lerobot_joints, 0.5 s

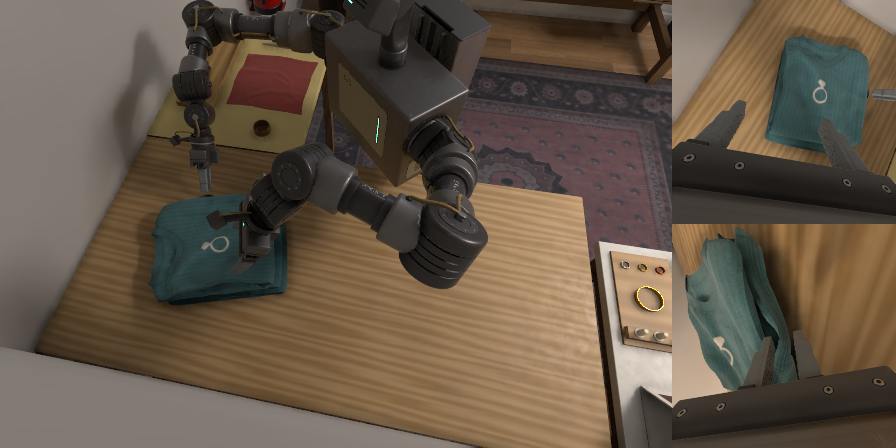R joints 89 48 -94 113 -45 -10 0, 577 -166 60, 41 52 -75, -34 -67 -65, 24. L joints 131 37 -103 109 -68 11 -39, 574 196 300, 49 -24 -84, -44 -90 1, 90. Torso joints 608. Base. Camera 553 583 1016, -22 -40 -89, -85 53 -3
{"right_j1.pos": 89.4, "right_j2.pos": 47.5, "right_j3.pos": -94.4, "right_j4.pos": 112.7, "right_j5.pos": -44.8, "right_j6.pos": -10.4, "right_j7.pos": 0.1, "right_grip.pos": 22, "left_j1.pos": 131.3, "left_j2.pos": 37.5, "left_j3.pos": -102.7, "left_j4.pos": 108.7, "left_j5.pos": -68.2, "left_j6.pos": 11.1, "left_j7.pos": -39.3, "left_grip.pos": 81, "t1.pos": 608.0, "forward.pos": 0.0, "left.pos": 0.0, "turn_left.pos": 0.0}

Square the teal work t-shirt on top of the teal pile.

{"right_j1.pos": 89.8, "right_j2.pos": 44.5, "right_j3.pos": -95.2, "right_j4.pos": 110.8, "right_j5.pos": -47.1, "right_j6.pos": -11.4, "right_j7.pos": 1.1, "right_grip.pos": 22, "left_j1.pos": 131.3, "left_j2.pos": 37.5, "left_j3.pos": -102.7, "left_j4.pos": 108.7, "left_j5.pos": -68.2, "left_j6.pos": 11.1, "left_j7.pos": -39.4, "left_grip.pos": 81, "t1.pos": 608.0, "forward.pos": -0.2, "left.pos": 0.0, "turn_left.pos": 0.0}
